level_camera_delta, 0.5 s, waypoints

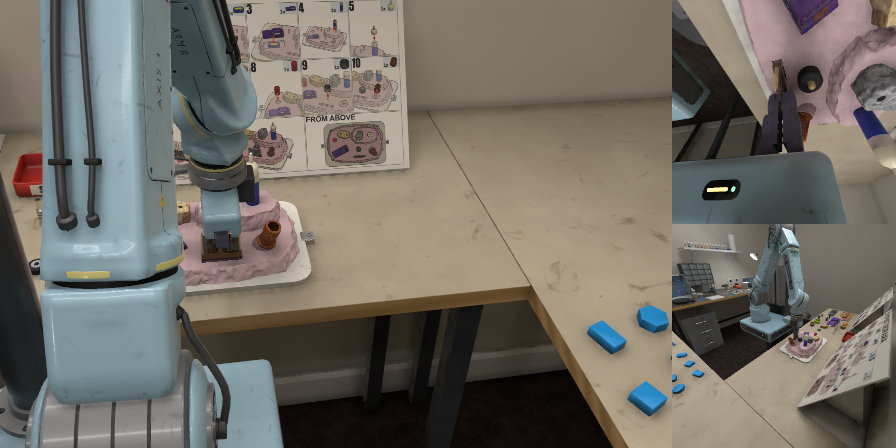R -123 563 697, -1 100 0, -18 0 98, 2. Camera 631, 3 61 79, 100 -4 0

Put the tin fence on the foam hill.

R500505501500500500498
